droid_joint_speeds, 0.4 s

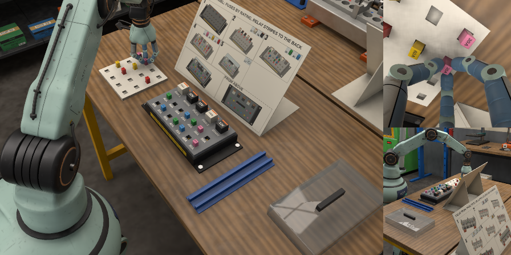R joints -31 47 72 -5 54 43, 516 318 34, 0 1 -100, 98 -17 0, 12, tips 0 -13 147, 13 7 147, -12 7 147. Torso joints 269. Base. Camera -138 -516 861, 48 45 -76, 68 -73 0

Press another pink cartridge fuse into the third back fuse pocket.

[0.00, -0.06, 0.02, 0.00, 0.04, -0.01, 1.00, 0.000, 0.005, -0.005, -0.006, -0.002, -0.004, 0.006, -0.005, -0.005, 0.000, 0.000, 0.000, 0.000]
